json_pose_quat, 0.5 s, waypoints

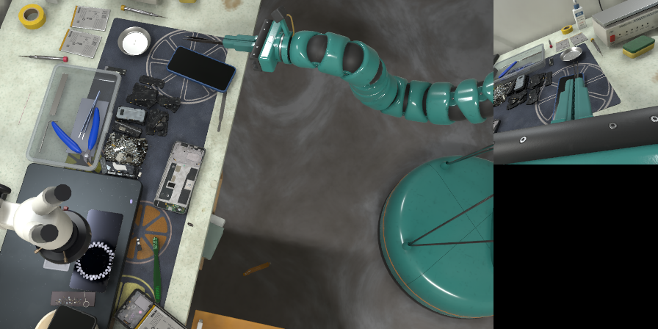R 831 -117 849, 95 -9 -30, -12 -99 -9, 1. Camera 670 532 1913, 6 -33 -94, -98 -20 1
{"arm": {"position": [0.831, -0.117, 0.849], "rotation": [0.001, -0.801, 0.078, -0.593], "gripper": 0.001}}

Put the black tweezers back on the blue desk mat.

{"arm": {"position": [0.868, -0.149, 0.809], "rotation": [-0.045, -0.786, 0.057, -0.614], "gripper": 0.004}}
